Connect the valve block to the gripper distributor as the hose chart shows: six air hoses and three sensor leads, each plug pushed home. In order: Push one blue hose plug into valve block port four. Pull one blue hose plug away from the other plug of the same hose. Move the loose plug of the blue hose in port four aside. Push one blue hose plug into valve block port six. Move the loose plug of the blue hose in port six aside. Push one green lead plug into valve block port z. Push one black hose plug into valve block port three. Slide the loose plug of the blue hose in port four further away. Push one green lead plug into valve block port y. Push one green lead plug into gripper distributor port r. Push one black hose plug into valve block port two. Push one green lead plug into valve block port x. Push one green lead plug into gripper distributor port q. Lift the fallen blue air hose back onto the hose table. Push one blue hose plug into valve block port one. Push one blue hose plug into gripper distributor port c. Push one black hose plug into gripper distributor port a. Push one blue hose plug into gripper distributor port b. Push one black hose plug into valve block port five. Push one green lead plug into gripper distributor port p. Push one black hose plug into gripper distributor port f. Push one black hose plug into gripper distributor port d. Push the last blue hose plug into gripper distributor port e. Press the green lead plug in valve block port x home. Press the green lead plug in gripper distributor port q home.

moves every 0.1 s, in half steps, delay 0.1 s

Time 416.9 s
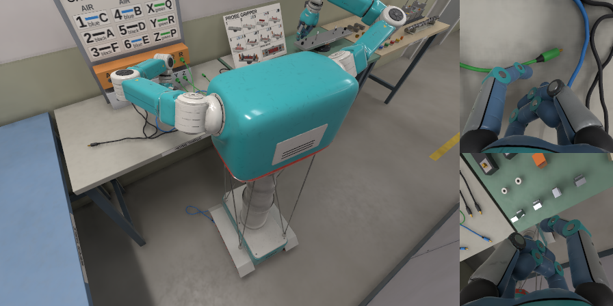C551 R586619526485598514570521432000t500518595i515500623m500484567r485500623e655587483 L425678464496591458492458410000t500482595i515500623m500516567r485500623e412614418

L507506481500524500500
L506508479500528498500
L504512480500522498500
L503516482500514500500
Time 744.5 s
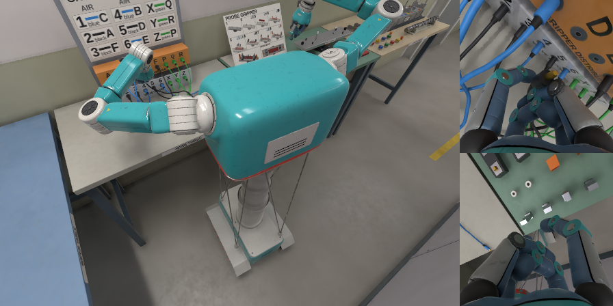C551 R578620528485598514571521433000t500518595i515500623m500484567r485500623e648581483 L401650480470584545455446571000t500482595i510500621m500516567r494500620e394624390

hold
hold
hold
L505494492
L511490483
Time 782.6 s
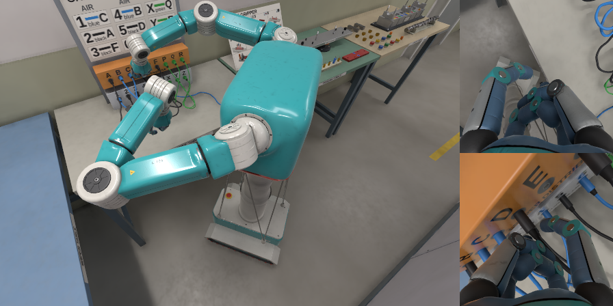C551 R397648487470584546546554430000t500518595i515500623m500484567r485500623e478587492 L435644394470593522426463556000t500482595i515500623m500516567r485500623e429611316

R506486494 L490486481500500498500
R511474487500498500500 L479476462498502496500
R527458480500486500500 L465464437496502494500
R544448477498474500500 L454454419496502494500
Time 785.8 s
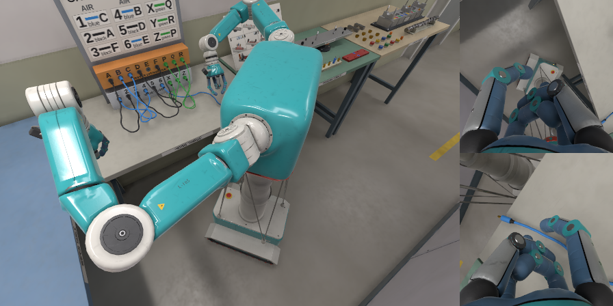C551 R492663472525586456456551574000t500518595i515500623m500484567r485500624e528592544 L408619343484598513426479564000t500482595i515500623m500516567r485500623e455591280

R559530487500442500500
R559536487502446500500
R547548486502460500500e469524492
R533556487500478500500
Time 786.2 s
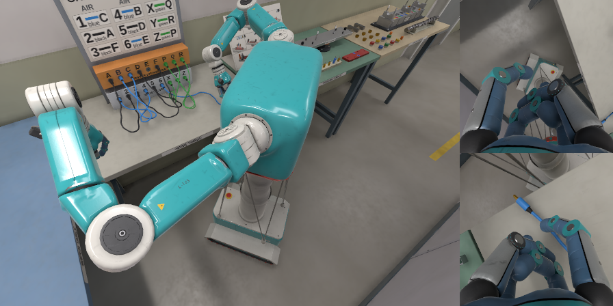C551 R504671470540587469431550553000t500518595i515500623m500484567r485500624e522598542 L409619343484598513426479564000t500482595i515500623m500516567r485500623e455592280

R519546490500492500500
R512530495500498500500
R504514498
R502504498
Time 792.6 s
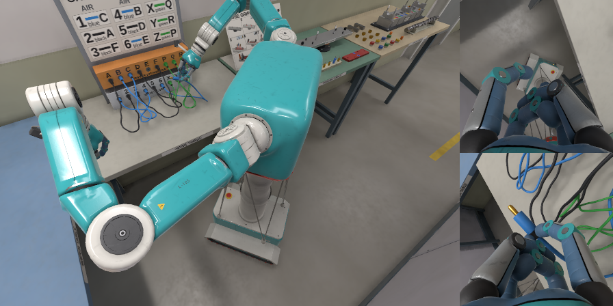C551 R444638466436570468562572531000t500518595i507500621m500484567r491500621e522580539 L409619343484598513426479564000t500482595i515500623m500516567r485500623e455592280

R464490499498552504500
R462490499500552504500
R462490499500552502500e432498457
R464494501500550500500
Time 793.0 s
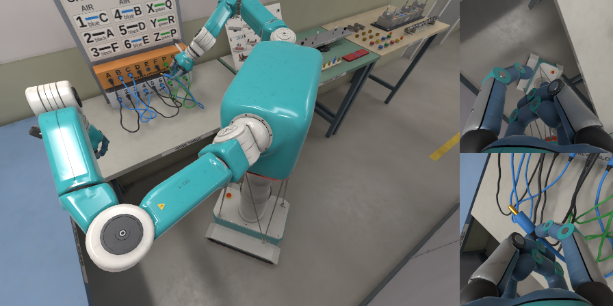C551 R435636466427568495568573505000t500518595i507500621m500484567r491500621e508582532 L408619343484598513426479564000t500482595i515500623m500516566r485500623e455591280

R466496505500550500500
R467500509500550498500
R467502513500550496500
R467504515500550494500
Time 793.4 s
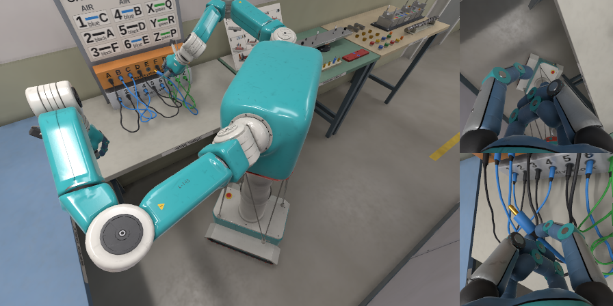C551 R429637468430569519566573482000t500518595i507500621m500484567r491500621e499583524 L409619343484598513426479564000t500482595i515500623m500516567r485500623e455591280

R469506516498550494500e458504451
R469508518496548494500e462508453
R467508521496548494500e467512456
R466514525493548492500
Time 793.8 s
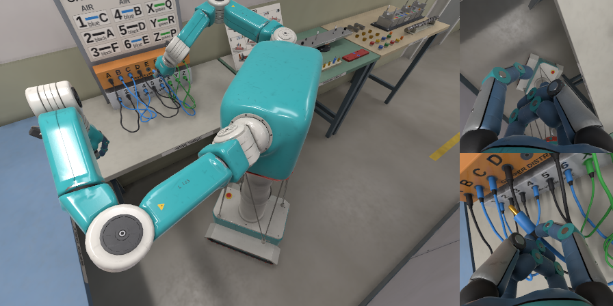C551 R420639474447573543556568454000t500518595i507500621m500484567r491500621e488585511 L409619343484598513426479564000t500482595i515500623m500516567r485500623e455592280

R466520527489548491500
R466530533485538487500
R469542541483526487500
R477538538485514491500
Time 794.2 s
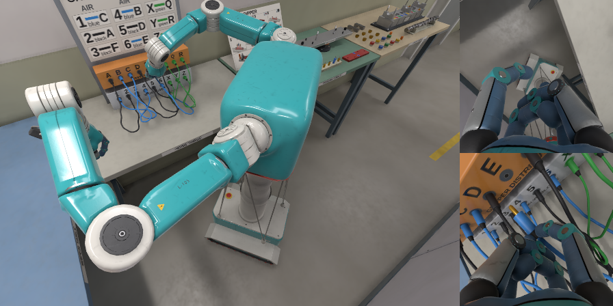C551 R413647481468582548546558432000t500518595i507500621m500484567r491500621e483591505 L408619343484598513426479564000t500482595i515500623m500516567r485500623e455592280

R486522527
R493506513
R498500504
hold
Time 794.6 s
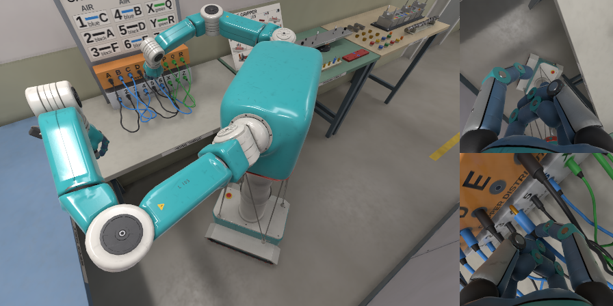C551 R411650485470584546545555430000t500518595i507500621m500484567r491500621e483594506 L409619343484598513426479564000t500482595i515500623m500516567r485500623e455592280

hold
hold
R500496504
R497496508500498500500
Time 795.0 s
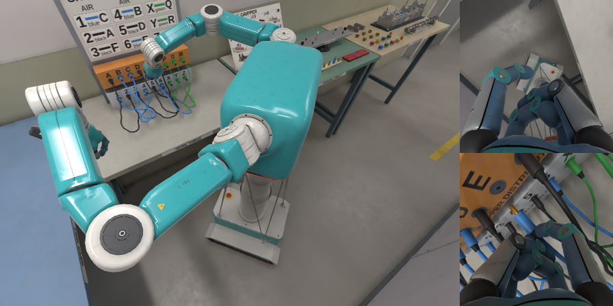C551 R411650485470584546545555430000t500518595i507500621m500484567r491500621e483594506 L408619343484598513426479564000t500482595i515500623m500516567r485500623e455592280

R493498515
R493500519500496500500
R495498516
R497498510500498500500
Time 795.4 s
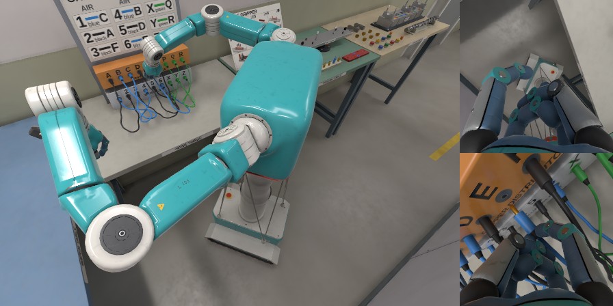C551 R409650488469584545547555431000t500518595i507500621m500484567r491500621e484594507 L408619343484598513426479564000t500482595i515500623m500516567r485500623e455592280

R498498504500498500500
hold
hold
hold
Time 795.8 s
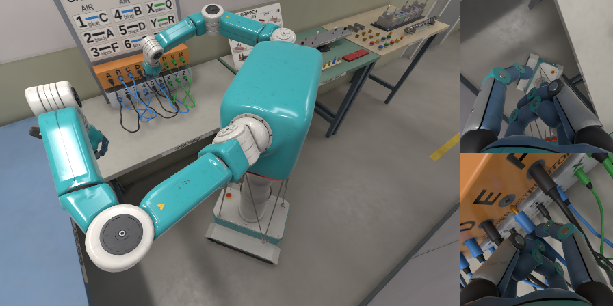C551 R408651489469584545548555431000t500518595i507500621m500484567r491500621e484594508 L408619343484598513426479564000t500482595i515500623m500516567r485500623e455592280

R500496500498500498500
R498492502492500497500
R498492504492500495500
R498494506496500496500
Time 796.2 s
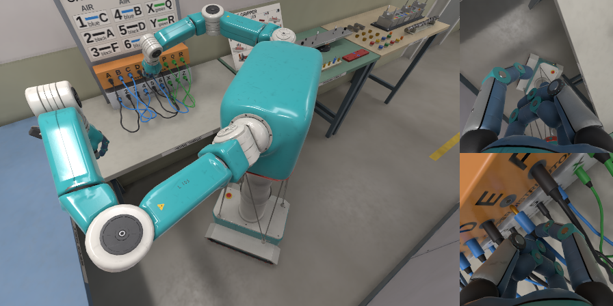C551 R408650490470586542549551429000t500518595i507500621m500484567r491500621e484594508 L408619343484598513426479564000t500482595i515500623m500516567r485500623e455592280

R496496504
R498492504
R498490504
R498488506
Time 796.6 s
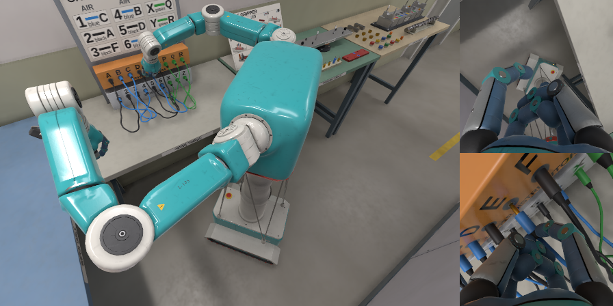C551 R408649490472587541550550429000t500518595i507500621m500484567r491500621e484594508 L409619343484598513426479564000t500482595i515500623m500516567r485500623e455592280

R498488506
R497490508
R497492510
R502498500500500500500
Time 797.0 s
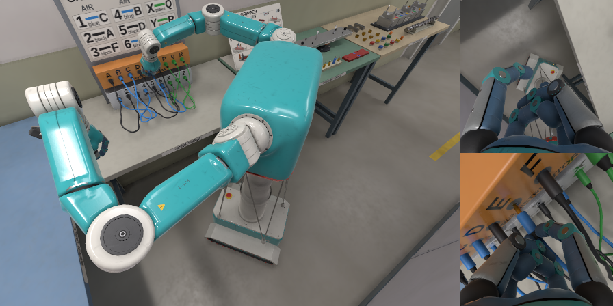C551 R407648490472587541550550429000t500518595i507500621m500484567r491500621e484594508 L409619343484598514426479564000t500482595i515500623m500516567r485500623e455592280

R502502502
hold
hold
hold
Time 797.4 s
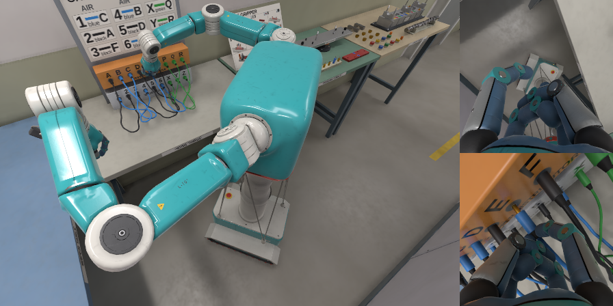C551 R407649491472587541550550429000t500518595i507500621m500484567r491500621e484594508 L408619343484598513426479564000t500482595i515500623m500516567r485500623e455592280

R502496498
Rr514500491
R500496502
R498496504
R498494504
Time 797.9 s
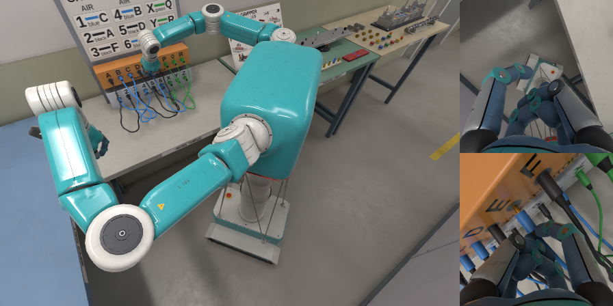C551 R407648491472587541550550429000t500518595i507500621m500484567r491500621e484594508 L409619343484598513426479564000t500482595i515500623m500516567r485500623e455592280

R498494504
hold
hold
hold
R495494508
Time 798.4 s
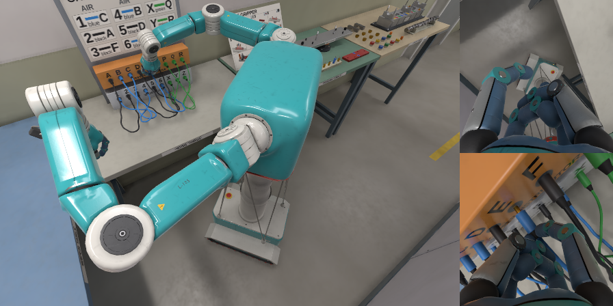C551 R407648491472587541550549429000t500518595i507500621m500484567r491500621e484594508 L409619343484598513426479564000t500482595i515500623m500516567r485500623e455592280

R491494515
R491494517500500502500
R491496519
R490496521
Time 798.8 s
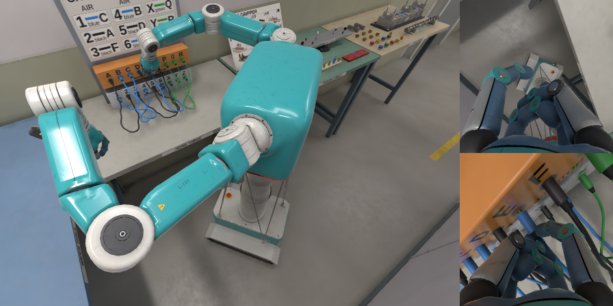C551 R406648492472587540550549429000t500518595i508500621m500484566r491500621e484594508 L409619343484598514426479564000t500482595i515500623m500516567r485500623e455592280

R490498521
R493498519
R495496514
R499498510
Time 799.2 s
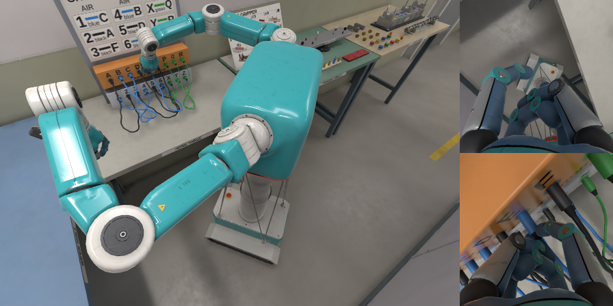C551 R405648494472587540550549429000t500518595i508500621m500484567r491500621e484594508 L409619343484598514426479564000t500482595i515500623m500516567r485500623e455592280

R500498504
R504498500
R506496496
hold
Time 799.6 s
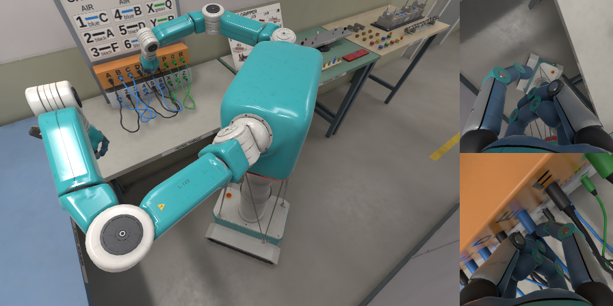C551 R406648493471587541550550429000t500518595i508500621m500484567r491500621e484594508 L408619343484598513426479564000t500482595i515500623m500516567r485500623e455592280

hold
hold
Ri507500500r493500500
hold
Ri507500500r493500500
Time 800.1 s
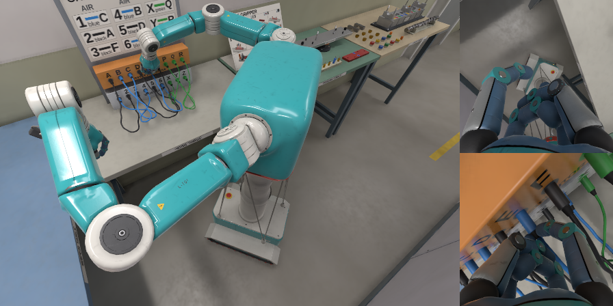C551 R406648493471587541550550429000t500518595i511500621m500484567r488500620e484594508 L408619343484598513426479564000t500482595i515500623m500516567r485500623e455592280

Ri508500500r493500500
Ri503500501r498500501
Ri501500502r500500502
Ri499500502r502500502
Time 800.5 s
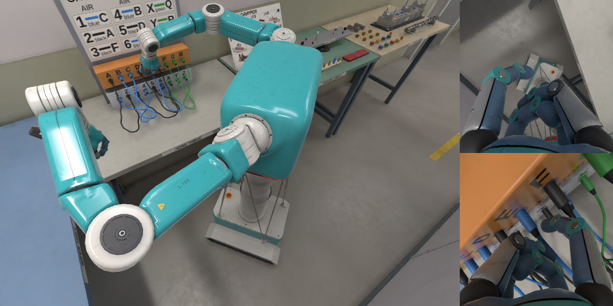C551 R406648493471587541550550429000t500518595i517500621m500484567r483500621e484594508 L408619343484598513426479564000t500482595i515500623m500516567r485500623e455592280

Ri498500501
hold
hold
R504490496
R507480489
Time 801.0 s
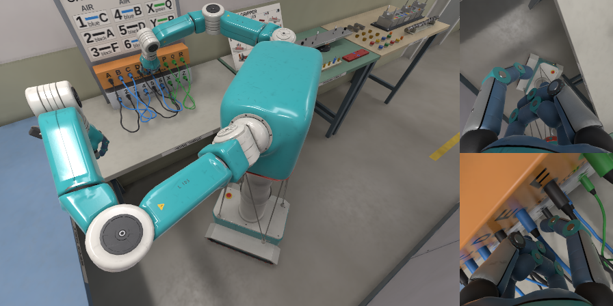C551 R406648493471587541550550429000t500518595i515500623m500484567r484500623e484594508 L408619343484598513426479564000t500482595i515500623m500516567r485500623e455592280

R513466483
R518458479502500502500
R532462469508502505500
R545472462513504507500
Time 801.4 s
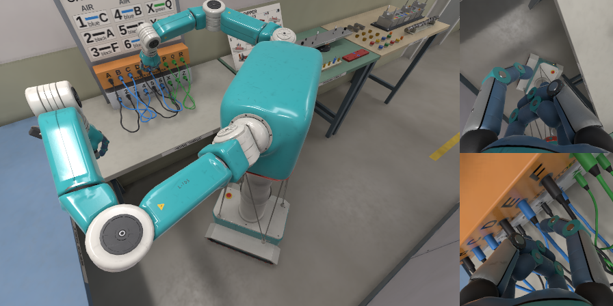C551 R410640488470585543548553430000t500518595i515500623m500484567r485500623e485589509 L408619343484598513426479564000t500482595i515500623m500516567r485500623e455592280

R557484457519504511500
R563496455523504514500
R565504457523504514500
R563512459523504512500e490484475
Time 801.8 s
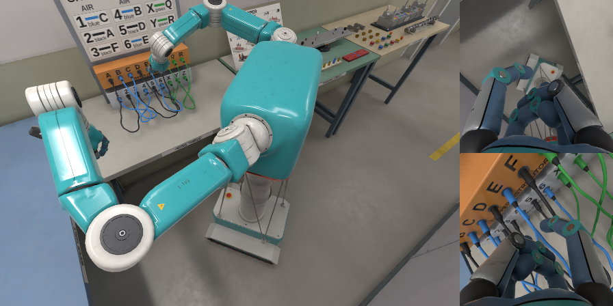C551 R421638480464576554541565437000t500518595i515500623m500484566r485500623e486586508 L409619343484598513426479564000t500482595i515500623m500516567r485500623e455592280

R561520463523502512500e487474463
R560526467521502512500e486468455
R556530472519502513500e484470445
R550530476519502511500e483476439
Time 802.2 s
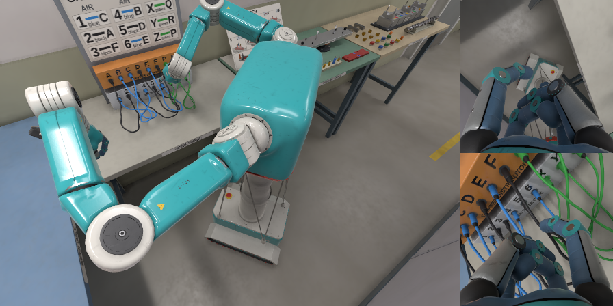C551 R434643473457562566533579448000t500518595i515500623m500484567r485500623e483581501 L409619343484598513426479564000t500482595i515500623m500516567r485500623e455592280

R539524481515500507500e486486449
R525514488508500505500e491494465
R514506495e494500480
hold
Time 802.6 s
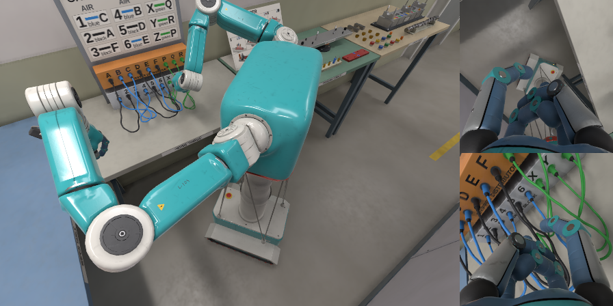C551 R442648470454553572528585455000t500518595i515500623m500484567r485500623e480577490 L409619343484598513426479564000t500482595i515500623m500516567r485500623e455592280

hold
hold
R496502504
R491506509
R485514517
